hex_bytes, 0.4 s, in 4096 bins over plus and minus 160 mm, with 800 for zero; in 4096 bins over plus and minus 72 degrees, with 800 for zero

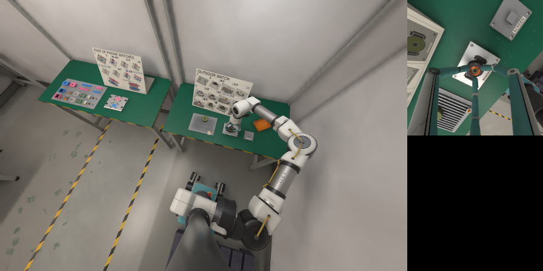R 213 972 434, 0 100 0, -25 0 -97, 30, tips 0 -22 199, 19 11 199, -19 11 198. Camera 1763, 0 93 36, 100 0 0

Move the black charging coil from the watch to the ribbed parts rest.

8038027D1800800800E93800800800800800800800800800
